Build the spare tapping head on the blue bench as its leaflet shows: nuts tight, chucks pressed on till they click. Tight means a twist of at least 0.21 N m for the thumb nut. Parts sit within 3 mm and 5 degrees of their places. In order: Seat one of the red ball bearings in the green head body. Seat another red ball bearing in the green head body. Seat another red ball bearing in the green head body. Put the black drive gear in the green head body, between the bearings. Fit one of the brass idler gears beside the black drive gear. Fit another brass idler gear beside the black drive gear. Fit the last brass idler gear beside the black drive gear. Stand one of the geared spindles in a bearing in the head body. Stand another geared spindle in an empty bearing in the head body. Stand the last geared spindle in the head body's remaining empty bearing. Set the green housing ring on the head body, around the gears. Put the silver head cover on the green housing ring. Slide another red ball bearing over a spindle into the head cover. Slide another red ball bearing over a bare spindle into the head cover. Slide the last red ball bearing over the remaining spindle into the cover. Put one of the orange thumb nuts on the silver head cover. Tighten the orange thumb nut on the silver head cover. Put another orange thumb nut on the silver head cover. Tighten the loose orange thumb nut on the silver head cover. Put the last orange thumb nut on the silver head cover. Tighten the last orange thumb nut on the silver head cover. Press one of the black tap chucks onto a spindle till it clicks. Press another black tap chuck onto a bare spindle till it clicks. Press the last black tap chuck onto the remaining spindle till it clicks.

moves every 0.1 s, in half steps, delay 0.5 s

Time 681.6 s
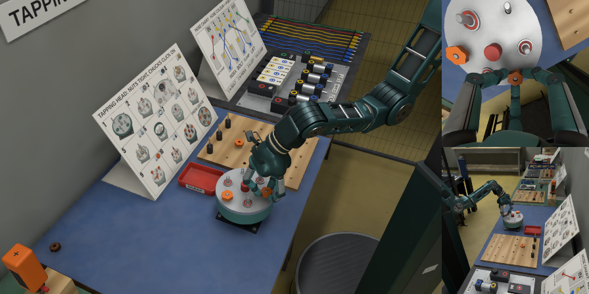C543 R528687412500600499599499489026t500478652i519511652m483510652e603640442

R502498501503564499500m513491492
Rm513491492
R502498501500504500500t500509496i489493495m511492494
Rt500508496i491494495m509493495
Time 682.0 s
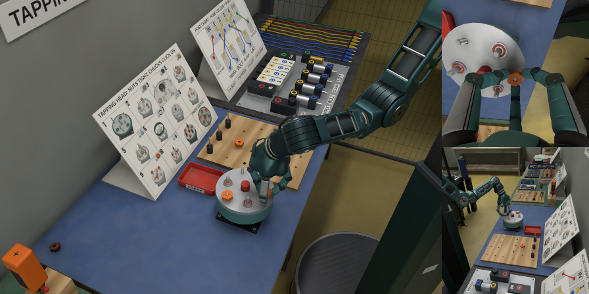C543 R528687412500600499560499420025t500479652i519511652m484510652e594634434

Rt500510495i489493494m511492494
Rt500508497i491494496m509493496
R503498499500498500500t500503499i497498499m503498499
R503498499500488500500t500499500i501500500m499500500
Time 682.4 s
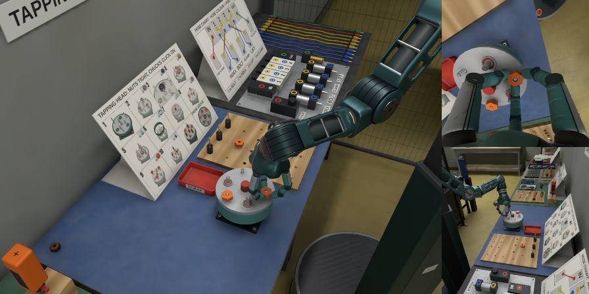C543 R528687412500600500516500401024t500479652i518510652m484509651e587628430

R503498499498452499500t500499500i501501500
R503500499498412499500t500498500i502501500m499501500
R502500501499394502500t500498500i502501500m498501500
R502500501499390502500i502501500m498501500
R500500500499390502500
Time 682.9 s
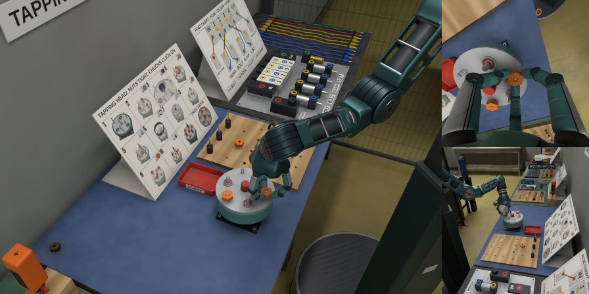C543 R528687412500600500516500401025t500478652i519511652m483510652e587628430

R499500502499390502500m498501500
R499500502499390502500
R499500502497398501500t500503500i498499500m502499500
R499498502497438501500t500505500i496498500m504498500
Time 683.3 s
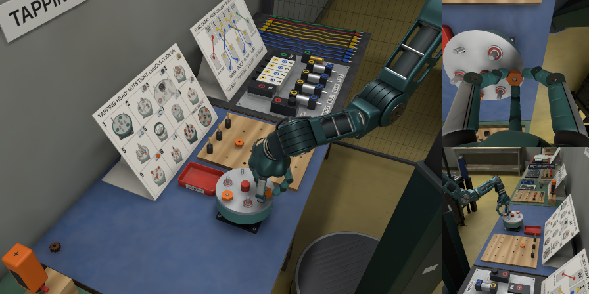C543 R528687412501600499564499423030t500475652i520512652m481511652e594634434

hold
R500500500t500504500i496498500m503498500
R500502500500510500500t500504498i495497498m505497498
R500502500500548500500t500509496i489494494m511494494
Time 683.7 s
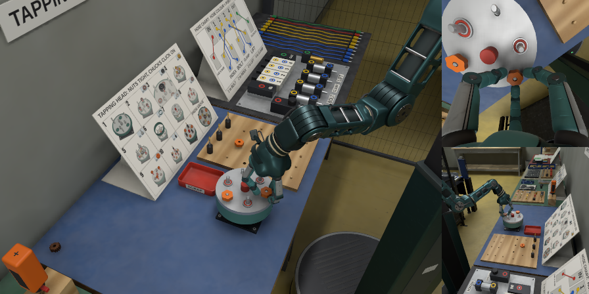C543 R528687412501600500600499495033t500475652i521512652m479512652e603640442

R503502499501586498500t500512494i484491491m516491491
R501500498501604498500
R501500498502610501500m514492493
R501500498502610501500
